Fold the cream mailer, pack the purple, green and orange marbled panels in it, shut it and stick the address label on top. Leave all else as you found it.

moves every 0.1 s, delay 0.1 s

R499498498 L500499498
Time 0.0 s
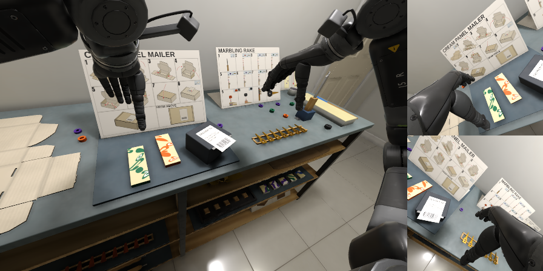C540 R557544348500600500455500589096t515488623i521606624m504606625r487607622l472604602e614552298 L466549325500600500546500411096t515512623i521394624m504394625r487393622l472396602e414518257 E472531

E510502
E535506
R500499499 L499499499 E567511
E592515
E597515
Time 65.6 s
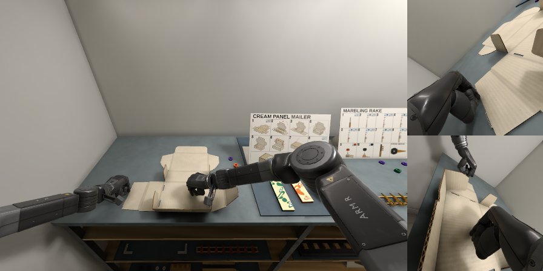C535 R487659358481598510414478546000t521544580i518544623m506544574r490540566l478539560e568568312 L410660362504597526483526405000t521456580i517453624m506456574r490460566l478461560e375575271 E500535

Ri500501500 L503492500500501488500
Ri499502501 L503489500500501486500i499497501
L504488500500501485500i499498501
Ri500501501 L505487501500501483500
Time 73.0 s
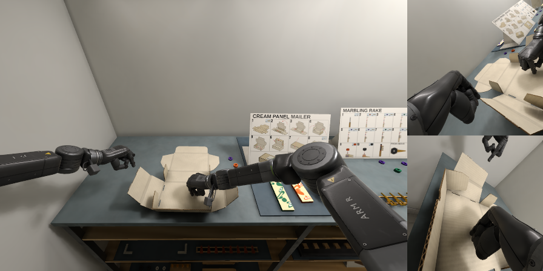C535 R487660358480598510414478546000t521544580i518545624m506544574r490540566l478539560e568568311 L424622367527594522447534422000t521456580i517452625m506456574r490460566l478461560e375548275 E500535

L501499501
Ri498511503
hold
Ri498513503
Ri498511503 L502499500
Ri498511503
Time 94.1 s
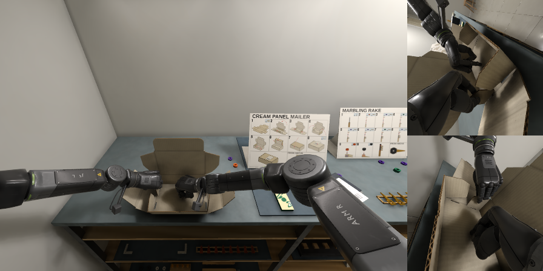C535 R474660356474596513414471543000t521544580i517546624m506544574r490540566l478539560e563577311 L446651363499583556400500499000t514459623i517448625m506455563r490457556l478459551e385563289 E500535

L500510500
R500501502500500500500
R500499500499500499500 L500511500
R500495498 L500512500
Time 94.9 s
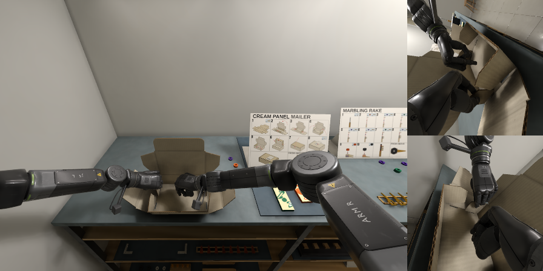C535 R475654354474596513414471543000t521544580i517550625m506544574r490540566l478539560e568574311 L447651362500583556400501499000t513458623i517447625m506455563r490457556l478459551e386563289 E500535

R513468488499511500500
R518475487499516501500 L500511499
R522481487499519501500
R523483488499521501500e526521485
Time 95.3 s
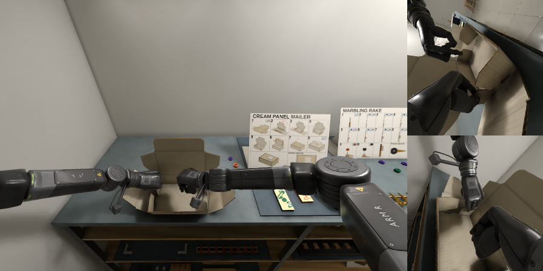C535 R480639348476596517423471557000t521544580i517548625m506544574r490540566l478539560e580575308 L447651362500583556400501499000t513458623i517447625m506455563r490457556l478459551e386563289 E500535

R522484488499521501500e519516487
R520486489500521502500e514514489
R518489490500521502500
R516493492500522501500
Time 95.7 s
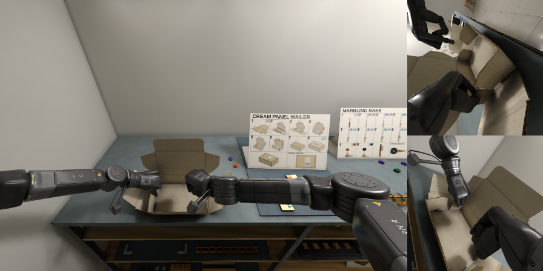C535 R488633344479595523442469576000t521544580i517548625m506544574r490540566l478539560e589582302 L447651362500583556400500499000t513458623i517447625m506455563r490457556l478459551e386563289 E500535

R514496493501522501500
R512498494502521501500
R511500495502521502500
R510501496501521502500e487514499
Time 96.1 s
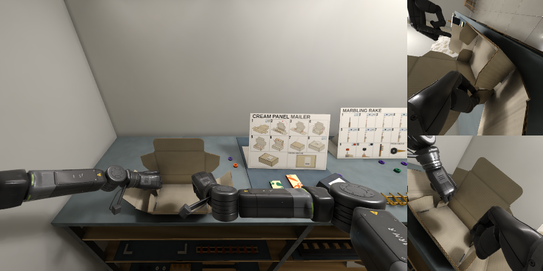C535 R494631341485594530467467589000t521544580i517548625m506544574r490540566l478539560e589589300 L447651362500583556400500499000t513458623i517447625m506455563r490457556l478459551e386563289 E500535

R510502495501521502500e484513500
R510502496502521501500
R510502496502521501500
R510501497502520501500
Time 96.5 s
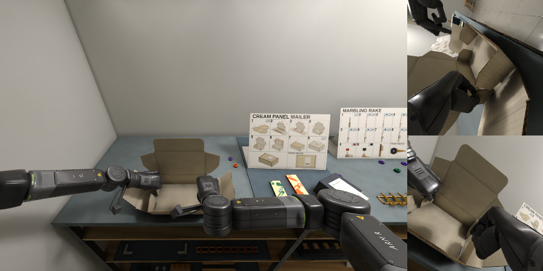C535 R498631339491593535495464593000t521544580i517548625m506544574r490540566l478539560e584594299 L447651362500583556400500499000t513458623i517447625m506455563r490457556l478459551e386563289 E500535

R507501498501514501500
hold
hold
hold
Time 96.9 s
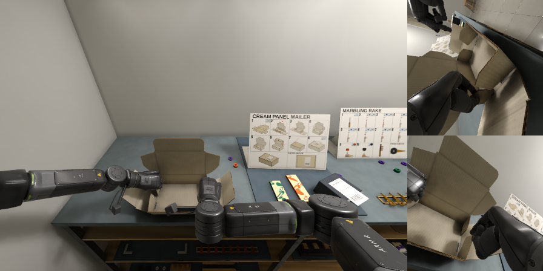C535 R500632338496593538510463592000t521544580i517548625m506544574r490540566l478539560e579599298 L447651362500583556400500499000t513458623i517447625m506455563r490457556l478459551e386563289 E500535

hold
hold
R500501503
R499501504
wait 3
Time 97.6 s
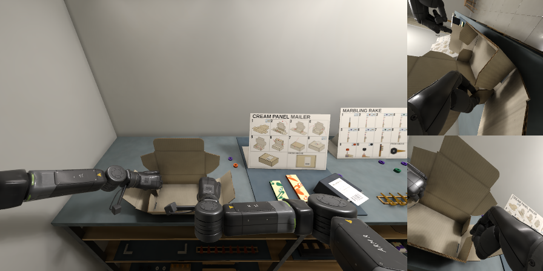C535 R500632339496593537510463592000t521544580i517548625m506544574r490540566l478539560e579599298 L447651362500583556400500499000t513458623i517447625m506455563r490457556l478459551e386563289 E500535

hold
Rt499500508i498511503m500500504
Rt496489530i498538503m499510521r499501512l500499504
Rt496462541i501564493m497542539r497521540l499503525
Rt496432524i504567481m498573531r496565545l495535544
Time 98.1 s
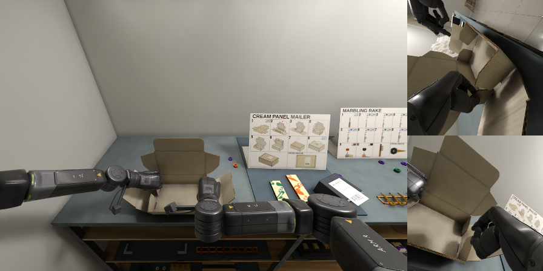C535 R500632339496593537510463592005t519540601i515571629m505548589r490540574l478538563e579599298 L447651362500583556400500499000t513458623i517447625m506455563r490457556l478459551e386563289 E500535

Rt496434500i503543481m499570512r497584524l491577526
Rt496457486i503521486r500563500l492580497
Rt499481487i502507494m500520493r502527492l497548481
Rt501493493r501512493l500516486
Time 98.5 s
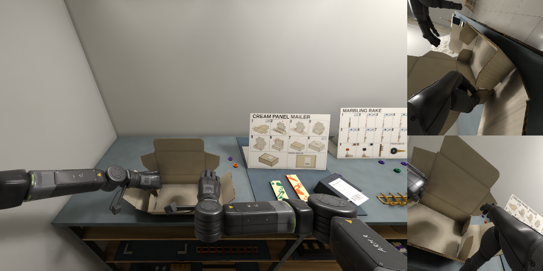C535 R500632339496593537510463592096t513468611i520628609m504624611r487622609l469616593e579599298 L447651362500583556400500499000t513458623i517447625m506455563r490457556l478459551e386563289 E500535

Rl501505494
R501501502t501503503i500497502m500497502r500500501l501500501
R501504503t500510508i500492507m500491507r500491508l502493507
R501509504499500500500t500512510i500488510m500488510r500489509l502490510
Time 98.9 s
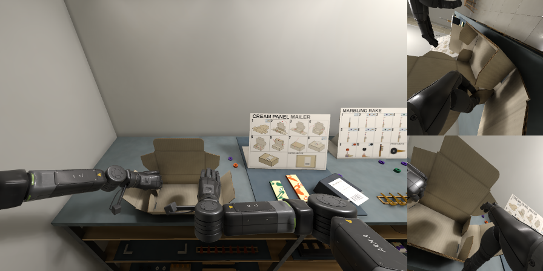C535 R500632339496593537510463592096t515466609i521628608m504628610r488628607l470623586e579599298 L447651362500583556400500499000t513458623i517447625m506455563r490457556l478459551e386563289 E500535

R501511505t500511507i500489509m500488509r500489509l501489510e500500500
R502512506498500500500t500507504i500488508m500489508r500490507l500495504
R501511506t500504502i500493504m500494503r500495503l500497502
R501512506498500500500t500503502i500495503m500496502r500496502
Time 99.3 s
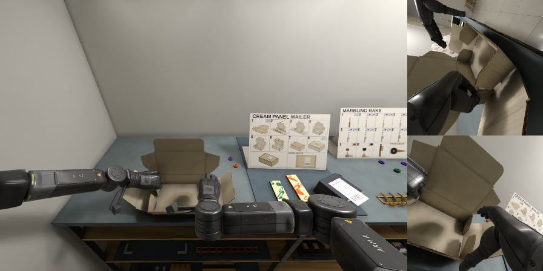C535 R500636341496593536510465593096t515478618i521613620m504614622r488614618l472609599e579599298 L447651362500583556400500499000t513458623i517447625m506455563r490457556l478459551e386563289 E500535

R501511506t500504502m500498501r500498501
R501510506498500500500t500501501i500497502m500497502
R501509507498500500500t500510502i500491503m500494501
R501507508497500500500t500500501i501500500m500501500l499502499
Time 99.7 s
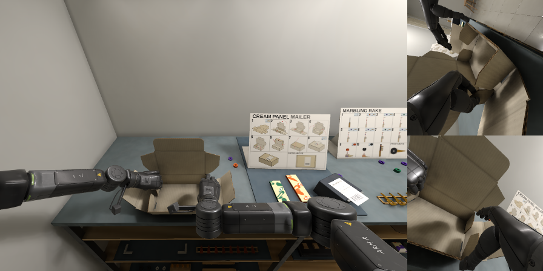C535 R500640342496594534510467594096t515481620i520609622m504610623r488612619l473606601e579600297 L447651362500583556400500499000t513458623i517447625m506455563r490457556l478459551e386563289 E500535

R501505509497500501500t500501501m500502500
R500504509496499501500l499503498
R501504509496500500500t501501500m500501500
R501504510496500500500
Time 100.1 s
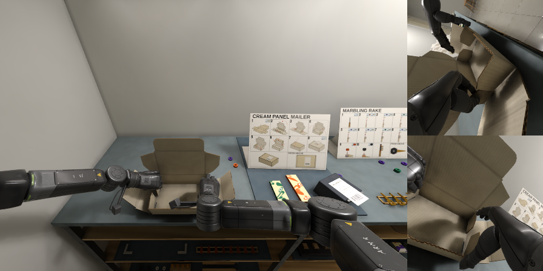C535 R500643345495595529509471595096t515482621i521610622m504611623r488611619l472608600e579600297 L447651362500583556400500499000t513458623i517447625m506455563r490457556l478459551e386563289 E500535

R500504510496500500500
R500505510495499501500t500501500
R500507509491499501500e499495504
R501510508487499501500e500494504
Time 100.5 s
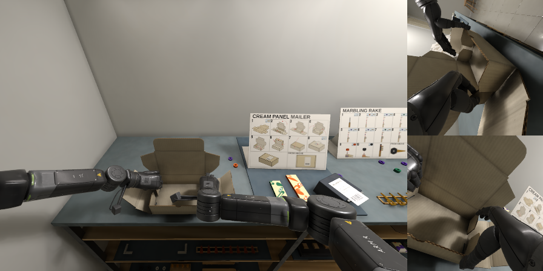C535 R500644348495597523509477597096t515483620i521610622m504611623r488611619l472608600e578599298 L447651362500583556400500499000t513458623i517447625m506455563r490457556l478459551e386563289 E500535

R501507506490500501500e498495504
R501504503495500501500m500499500
hold
R501505502 L500511500
hold
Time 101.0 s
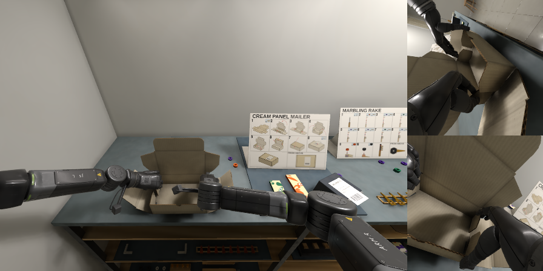C535 R500645349494599514508486599096t515483620i521610622m504612622r488611619l472608600e578597300 L447651363500583556400500499000t513458623i517447625m506455563r490457556l478459551e386563289 E500535

R501506502
R501507502m501498501
R501508501
R501508501m501498502
Rt501501501 L500512500
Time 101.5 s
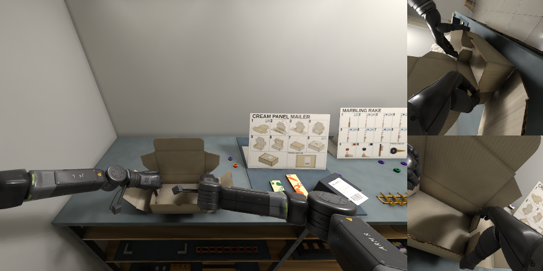C535 R500646350494599515509486599096t515483620i521610622m504612622r488611619l472608600e578598300 L447651363500583556400500499000t513458623i517447625m506455563r490457556l478459551e386563289 E500535

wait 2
Rt500502501m501497502
hold
Rt500503500 L500501502500500500500t506470484i507530482
R501509502 L500503501499500500500t502488496i502512495
Rt501503500 L501505500498501501500t499500500i500499500
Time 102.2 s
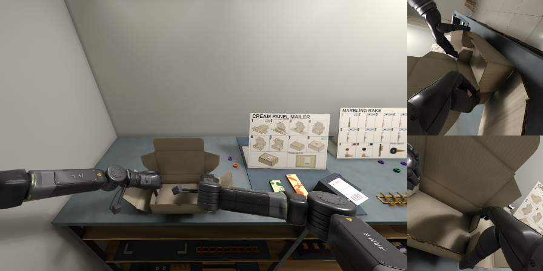C535 R500645350494599515509485599096t515483620i521610622m504612622r488611619l472608600e578598300 L447650363500583556400501498000t514458623i516447625m506455563r490457556l478459551e386563289 E500535

L501502498t499501500i500499500
Rm501496503 L501497498t500502500i500499500
Rt501501501 L501484495t501501499i500499499
Rm501495503 L501473490t501504500i499495500m500500501r500501501l500500501
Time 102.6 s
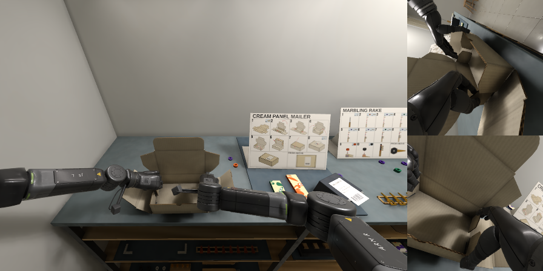C535 R500646350494599516509485598096t515484620i521610622m505613623r488611619l472608600e578598299 L447650361499584555400500499000t513462624i516445625m506455563r490457556l478459551e386562289 E500535

L500466486t502511500i499488500m500501505r500502503
L497466484t502511501m500501504r500503504l501502505
Rm499492502 L490466482i499494500m500501507r500502506l500501503
Rt500501500 L482466479m500499504r500500504l501503504
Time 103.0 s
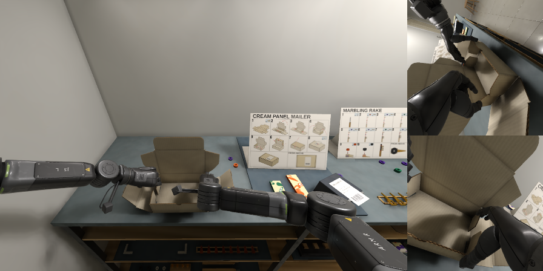C535 R500646350494599516509485598096t516484621i521610622m506614623r488611619l472608600e578598299 L446638356499583555400500499011t515471624i515434625m506456567r490459560l478460554e383551285 E500535

Rt499500500m498491502 L473468477499499499500m500499504r500500504l501502503
Rm498490503 L468471476499499497500m500500502l501501503e471497453
L469478482500498493500m500500502r500500502e469518450
Rm499489503 L472486490500496489500m500500502r500500502e473532454
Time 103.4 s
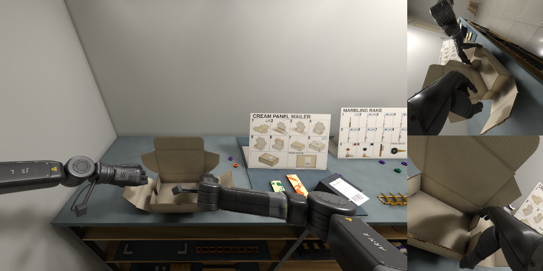C535 R499646350494599516508485599096t515484621i521610622m505614622r488611619l472608600e578598299 L435625347501583555400503498014t515473624i515433625m506456571r490460565l479462558e375543272 E500535

R503509498m499489503 L477493499500495486500l500499501e482534466
Rm499488503 L479498504500494483500m500500502
Rm499487503 L481500506501493481500
L481500506501493480500m500501501
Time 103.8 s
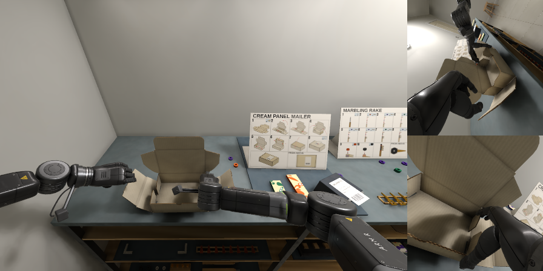C535 R500645350494599516508485598096t515483621i521610622m505614622r488611619l472608600e579597299 L427623346514582556403523492014t515473624i515433625m507456573r490460566l479461559e367555257 E500535

Rm498487503 L482500506501493480500
Rm498486503 L482500506502493481500
L482500506502493481500
Rm498486504 L482500506501493481500
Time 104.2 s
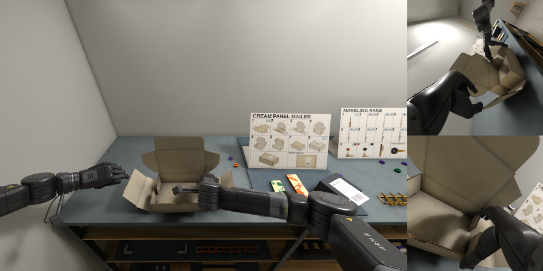C535 R500645350494599516508485598096t515483620i521610622m504613622r488611619l472608600e579597299 L420623348530575559414547483013t515473624i515434625m507457574r490460566l479461559e366562253 E500535

Rm499485504 L482500507501493480500
Rm499485504 L483501507501493481500
L483501506501492481500
Rm499484504 L484501506501493481500
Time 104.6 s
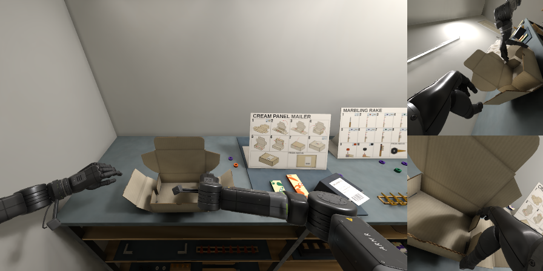C535 R500645350494598516508484598096t515483620i521610622m504613623r488611619l472608600e579597299 L413623351542565563431568477013t515473624i515434625m507457574r490460566l479461559e366566253 E500535

L489501504501495487500
hold
Rm499484503 L501499501
Rt501502501m499483503
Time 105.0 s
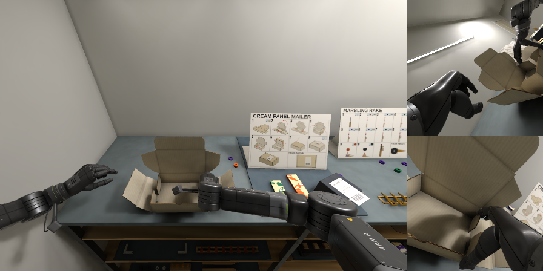C535 R500645350494598516508484598096t515483620i521610622m504612623r488611619l472608600e579597299 L409623352548557567443578474013t515473624i515434625m507457574r490460566l479461559e367569254 E500535

hold
hold
hold
Rt500503501 L501500501
Rm499483503
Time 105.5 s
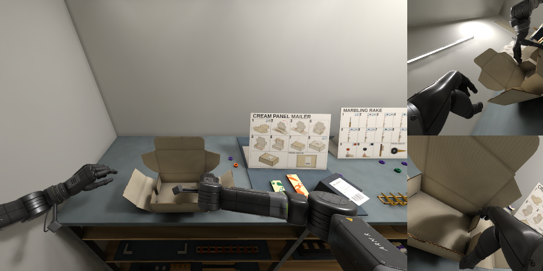C535 R500645350494598516508484598096t515482620i521610622m504612623r488611619l472608600e579597299 L409623352548557567443578474013t515473624i515434625m507457574r490460566l479461559e367569254 E500535

L502500501
hold
Rt500503501m500483503
Rm500482503
Li500498501
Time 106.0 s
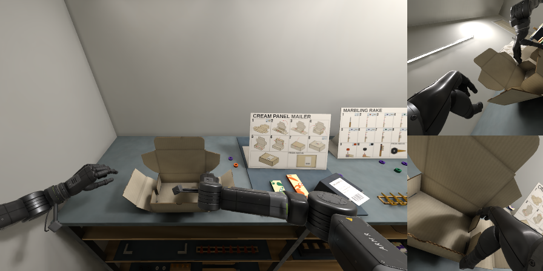C535 R500645350494598516508484598096t515483621i521610622m504612623r488611619l472608600e579597299 L409623352548557567443578474013t515473624i515434625m507457574r490460566l479461559e367569254 E500535

Lt500508502i500489502m499499510
R502509496 Lt500521502i502477502m498491530
Lt500532500i505469499m497466546
R502509496495500500500m499482503 Lt500530497i508473497m500447538
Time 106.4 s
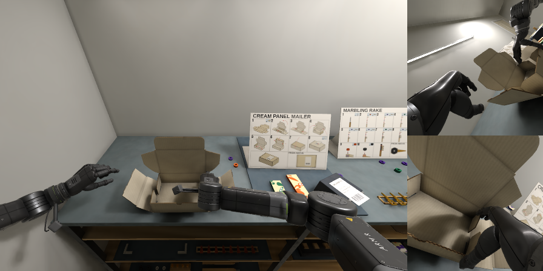C535 R500645350494598516508484598096t515483621i521610622m504611623r488611619l472608600e579597299 L409623352548557567443578474028t515482626i515421627m506456587r490460566l479461559e367569254 E500535

Lm502450520
Lm502469504
Lm501486499
Rt499502501
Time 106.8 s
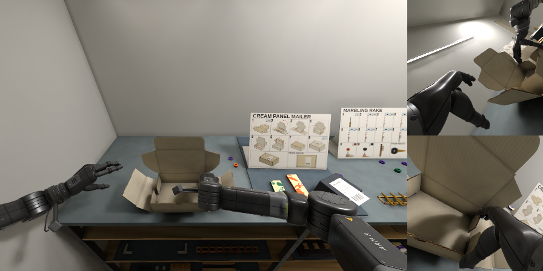C535 R500645350494599516508484598096t516483621i521610622m504611623r488611619l472608600e579597299 L409623352548557567443578474096t515511623i523395624m506399626r490460566l479461559e367569254 E500535

Rt499502500 Lm500498500
hold
Rt499503500m499481503 L501500500t500494501i501502500m500503500
L500503501500500499500t500488501i501508501m500509500
L499507502501500499500t500485501i500512501m500512500
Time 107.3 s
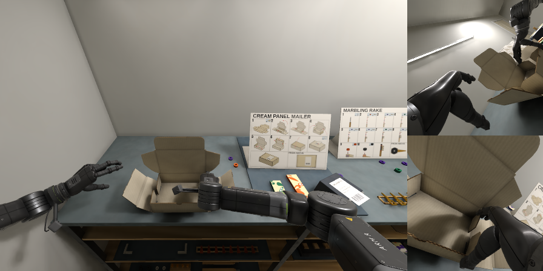C535 R500645350494599516508484598096t515484620i521610622m504611623r488611619l472608600e579597299 L409623352548557567443578474096t515510623i523395625m506394625r490460566l479461559e367569254 E500535

Rt499501501 L499509503502499498500t500487500i500513500m500512500
L500510504t500488500i500512500m500512500
Rt500501501 L500510504501499498500t500493500i500511500m500512500
L499510503501500499500t500493500i500502500m500502500
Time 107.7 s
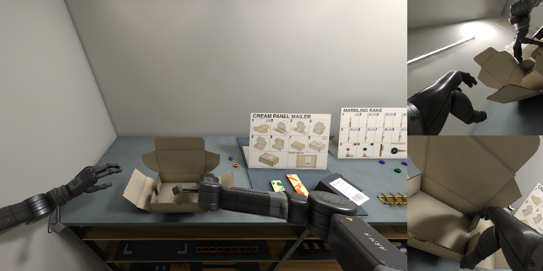C535 R500645350494599516508484598096t515483621i521610622m504611623r488611619l472608600e579597299 L409627353548555568445580475067t515493624i524411625m506410625r490460566l479461559e368572257 E500535

Rm500482503 L499510503502500498500t501481498i499507500m500506499r500500498l500500499
L498510503t500498500i500503500m500504500r499500500l500500501
L499510503501499498500t501490499i500508500m500509499r500500499l500500499
Rt500502500 L499510503501499499500t500508501i501500500m500501501r500500501l500500501
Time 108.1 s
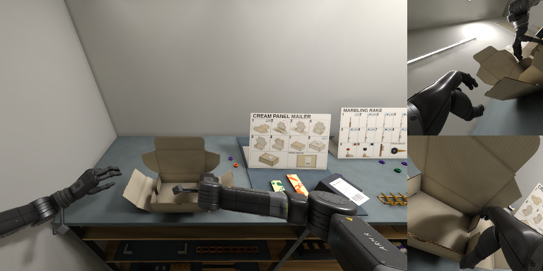C535 R500645350494599516508485598096t515483621i521610622m504611623r488611619l472608600e579597299 L408631354550553569447581476045t515479624i523419625m506418625r490460565l478461559e370576260 E500535

L500512503501499499500i500499500m500499500
L500513503501500499500
L501517502e509512512
L502521502e511513513
